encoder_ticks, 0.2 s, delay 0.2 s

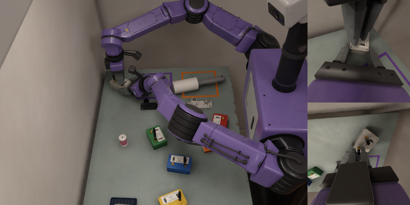R joints 114 32 61 69 84 100 169, 614 -232 862, 0 0 -100, 18 -98 0, 16. L joints 109 -16 56 72 -118 -40 -77, 592 -231 822, 71 -45 -55, -54 -84 0, 54. Torso joints 590. Base. Camera 319 694 1815, 12 -64 -76, -99 -8 -8
3345,2411,2740,2833,3001,3190,3974,16,3292,1872,2686,2866,711,1589,1173,54,590,0,0,2048

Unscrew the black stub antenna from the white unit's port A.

3346,2413,2739,2834,3002,3190,3993,4,3292,1872,2686,2866,710,1588,1174,44,590,0,0,2048
